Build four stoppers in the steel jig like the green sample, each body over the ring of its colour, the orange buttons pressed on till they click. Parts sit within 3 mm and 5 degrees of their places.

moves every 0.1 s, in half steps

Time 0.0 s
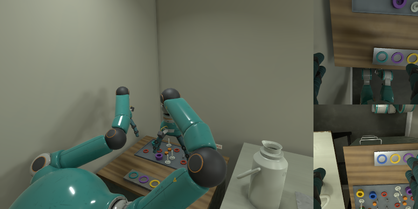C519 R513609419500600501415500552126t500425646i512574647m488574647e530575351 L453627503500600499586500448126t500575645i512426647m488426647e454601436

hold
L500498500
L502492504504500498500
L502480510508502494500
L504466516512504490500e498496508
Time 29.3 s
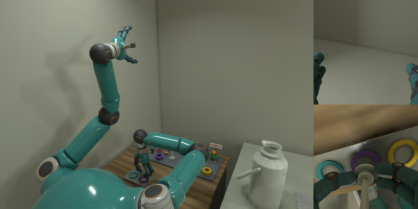C519 R477674469500600500571500429028t500476629i512520630m488522630e545627441 L474505478537491592516599503126t500575645i512426647m488426647e445580453

R500544504500502500500
R500542502
R500524500
R500512500
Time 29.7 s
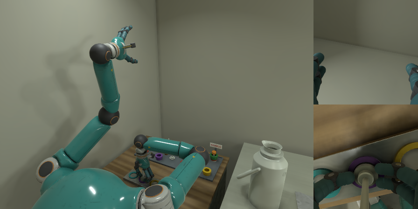C519 R477682470500600500570500428028t500476629i512520630m488522630e545631441 L474505478537491592516599503126t500575645i512426647m488426647e445580453

hold
hold
hold
Rt500501500i500499500m500498500e504492498
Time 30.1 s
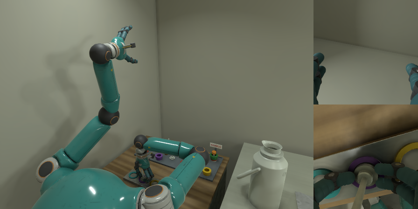C519 R477682470500600500570500428027t500476629i512520630m488521630e545631441 L474505478537491592516599503126t500575645i512426647m488426647e445580453

R500500500t500499500i500500501m500499500
Rt500498500i500502500m500502500
R502496502t500497500i500503500m500503500
R506482506500508500500t500496500i500505500m500505500
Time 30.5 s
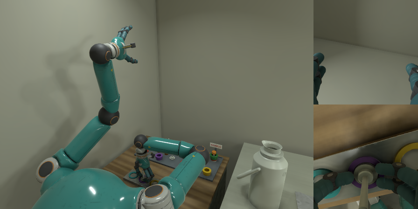C519 R477682470500600500569500428032t500474629i512522630m488523630e546630441 L474505478537491592516599503126t500575645i512426647m488426647e445580453

R514466516500516500500t500498500m500502500
R529464537500522500500t500495500i500508500m500506500
R546470557500528500500
R558476570500530500500
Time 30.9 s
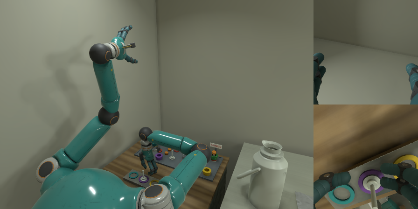C519 R483675477500600500558500418041t500470629i512528630m488528630e547626440 L474505478537491592516599503126t500575645i512426647m488426647e445580453

R560480572500528500500
R560484574500526500500
R560486574500528500500
R560488574502528498500
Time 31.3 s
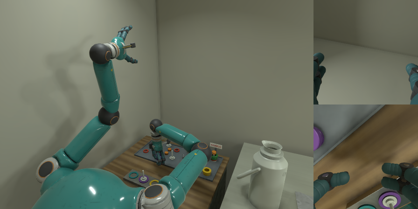C519 R498671495499600499537500407045t500468629i512530630m488530630e547625439 L474505478537491592516599503126t500575645i512426647m488426647e445580453

R560488574502528498500
R560488574500528498500
R560490574500528500500
R558494572502528500500
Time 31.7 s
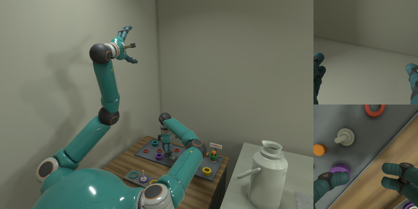C519 R509669508499600499519499402045t500468629i512530630m488530630e542623443 L474505478537491592516599503126t500575645i512426647m488426647e445580453

R554498566502528498500
R544502553502526498500
R531506537502520498500
R517504521502512498500
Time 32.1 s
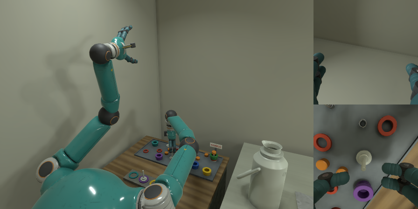C519 R519669520500600500500500400045t500468629i512530630m488530630e535622447 L474505478537491592516599503126t500575645i512426647m488426647e445580453

hold
hold
hold
R498522500
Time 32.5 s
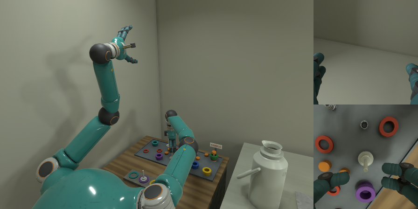C519 R520669520500600500499500400045t500468629i512530630m488530630e534622448 L474505478537491592516599503126t500575645i512426647m488426647e445580453

R498542500
R498552500
R500552500500498502500
R500552500
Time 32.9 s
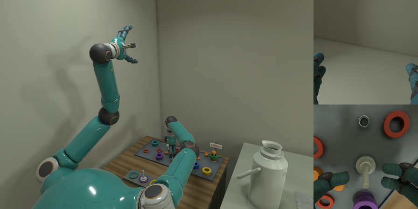C519 R520680520500600500500500400045t500468629i512530630m488530630e535628448 L474505478537491592516599503126t500575645i512426647m488426647e445580453

R500550500t500506500i500496500m500496500
R498538500t500507500i500495500
R498520500m500495500
Ri500495500m500496500
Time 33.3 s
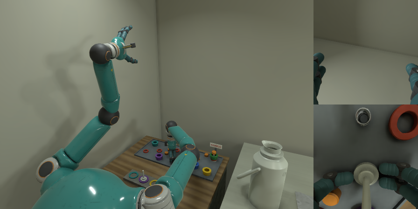C519 R519687520499600500500500400034t500475629i512526630m488526630e536632447 L474505478537491592516599503126t500575645i512426647m488426647e445580453

R500502500t500502501i500496501m500496501
Ri500496501m500496501
Rt500502500i500496500m500496500
Rt500497500i500501500m500495500
Rt500499500i500499500m500499500
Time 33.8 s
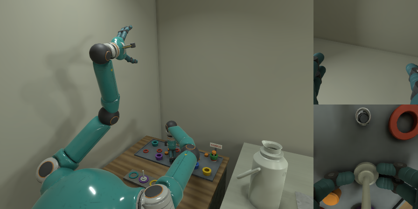C519 R519687520499600500500500400030t500475630i512523630m488521631e536632447 L474505478537491592516599503126t500575645i512426647m488426647e445580453

Rt500502498i500498499m500499499
Rt500504498
Rt500505499i500497500m500498500
Rm500498500
Rt500503500
Ri500497499
hold
R500498500
